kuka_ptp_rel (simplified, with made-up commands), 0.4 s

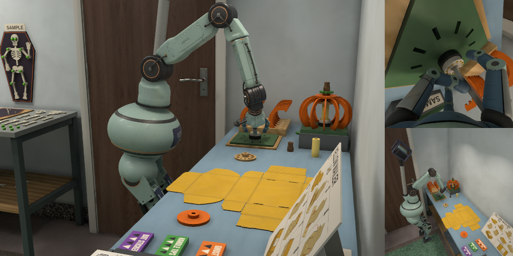R joints 13 41 114 58 44 -155, 413 43 821, 1 58 -82, -1 82 58, 64, tips 0 28 102, 40 23 148, -40 22 148. Torso joints 277. Base. Camera 447 -1857 1307, -16 96 -24, 99 17 -1

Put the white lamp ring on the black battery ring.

PTP_REL {A1 0.42, A2 -0.43, A3 0.04, A4 -0.63, A5 0.35, A6 0.34}
GRIP(54.7)
SET_thumb({thumb_x 0.0, thumb_y -69.8, thumb_z 42.4})
SET_index({index_x -1.3, index_y 0.2, index_z -1.3})
SET_middle({middle_x 1.3, middle_y 1.5, middle_z -1.5})
